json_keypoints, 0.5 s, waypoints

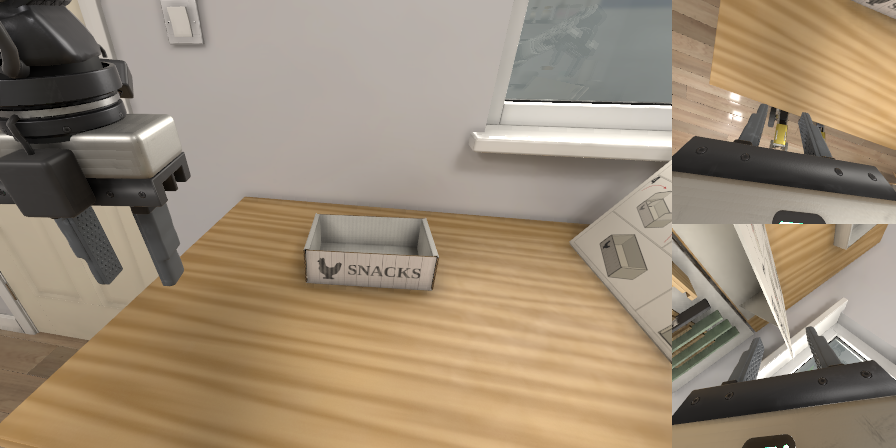R 459 -598 1087, 61 33 -72, 13 86 50, 60. L 341 177 981, 9 0 -100, 0 -100 0, 45. Base. Camera 131 3 1142, 87 3 -48, 4 -100 0
{"right": {"points": [385.9, -637.6, 1172.9, 454.3, -632.5, 1066.7, 464.3, -564.0, 1106.5]}, "left": {"points": [329.9, 177.4, 1100.9, 340.4, 145.1, 981.4, 340.7, 209.6, 981.4]}, "base": [0.0, 0.0, 0.000]}

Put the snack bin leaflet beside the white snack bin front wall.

{"right": {"points": [414.3, -621.9, 1124.7, 482.8, -617.0, 1018.5, 492.8, -548.4, 1058.0]}, "left": {"points": [329.7, 177.7, 1100.8, 340.3, 145.1, 981.4, 340.6, 209.6, 981.3]}, "base": [-0.1, 0.0, 0.000]}
